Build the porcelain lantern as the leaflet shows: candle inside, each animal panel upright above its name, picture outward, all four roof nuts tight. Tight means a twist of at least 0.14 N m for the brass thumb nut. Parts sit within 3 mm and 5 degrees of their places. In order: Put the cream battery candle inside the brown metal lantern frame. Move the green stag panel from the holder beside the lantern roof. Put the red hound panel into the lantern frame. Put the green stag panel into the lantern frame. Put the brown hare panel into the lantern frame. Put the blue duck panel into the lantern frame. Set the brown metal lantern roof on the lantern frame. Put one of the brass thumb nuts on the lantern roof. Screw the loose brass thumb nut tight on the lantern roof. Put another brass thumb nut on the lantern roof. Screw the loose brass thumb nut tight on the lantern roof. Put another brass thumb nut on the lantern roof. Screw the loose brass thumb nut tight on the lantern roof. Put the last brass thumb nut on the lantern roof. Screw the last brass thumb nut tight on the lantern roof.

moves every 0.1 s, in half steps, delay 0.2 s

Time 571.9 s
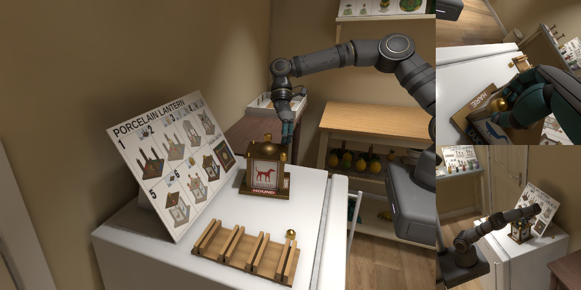C524 R549580440499600500512500401029t512519605i517560605m503560606e619524452

R498506499502438497500
R501502498501468498500
R501500498
hold
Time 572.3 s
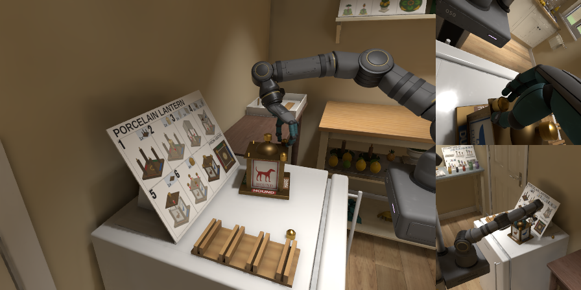C524 R548581440500600499553500415029t512519605i517560605m503560606e610530449

hold
R500500500502502501500t500504500i500498500m500497500
R499500502502504501500t500506500i500496500m500494500
R500500503502508501500t500506500
